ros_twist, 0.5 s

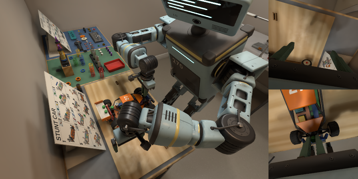R 377 -1 133, 0 1 -100, -1 -100 -1, 15. L 595 229 156, 0 0 -100, 100 0 0, 110. Base. Camera 709 437 742, -35 -59 -73, -88 47 4

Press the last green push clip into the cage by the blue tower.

right_twist: {linear: {x: 0.002, y: 0.000, z: -0.028}, angular: {x: 0.00, y: 0.00, z: 0.00}}
right_gripper: {position: 0.000}
left_twist: {linear: {x: 0.000, y: 0.000, z: 0.000}, angular: {x: 0.00, y: 0.00, z: 0.00}}
left_gripper: {position: 0.110}
cmd_vel: {linear: {x: 0.000, y: 0.000}, angular: {z: 0.000}}
